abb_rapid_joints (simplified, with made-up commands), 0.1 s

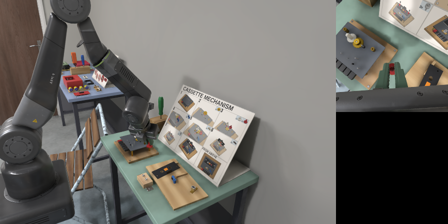R joints 3 34 105 52 28 91, 506 22 102, 38 35 -85, 68 -73 0, 10. Torso joints 483. Camera 165 -759 607, 44 80 -40, 88 -47 2
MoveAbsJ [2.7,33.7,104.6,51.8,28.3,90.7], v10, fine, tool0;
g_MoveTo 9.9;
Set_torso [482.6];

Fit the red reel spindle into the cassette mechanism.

MoveAbsJ [-4.5,33.1,103.6,50.6,29.4,92.8], v400, fine, tool0;
g_MoveTo 6.9;
